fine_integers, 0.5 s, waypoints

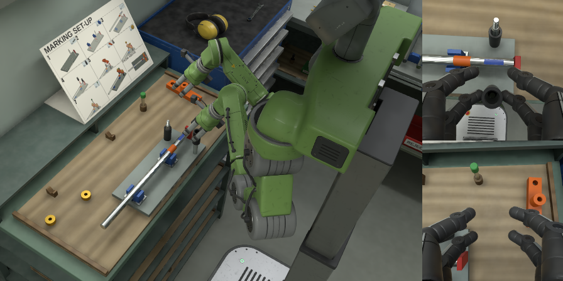R 560 -199 186, 50 0 -86, 0 -100 0, 43, tips 18 -30 147, 18 30 147, -18 30 147, -18 -30 147. L 430 -72 143, 47 2 -88, 3 -100 0, 36, tips 19 26 147, 18 -26 147, -18 -19 147, -18 19 147. Base. Camera -74 878 1315, 28 -60 -75, -86 -51 10
55987,-19931,18575,30330,-11,8172,4327,1841,-2961,14673,1842,2966,14656,-1842,2986,14671,-1842,-2969,14686,42954,-7231,14326,-30347,-484,-7654,3602,1853,2628,14655,1842,-2574,14661,-1842,-1938,14720,-1842,1895,14719,0,0,0

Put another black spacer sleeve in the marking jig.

55976,-19915,18582,30321,-7,8172,4308,1841,-3000,14672,1842,2967,14656,-1842,3072,14680,-1842,-2979,14680,42921,-7264,8677,-30363,-474,-7679,3633,1853,2635,14660,1842,-2605,14669,-1842,-715,14294,-1842,581,14286,3,1,2
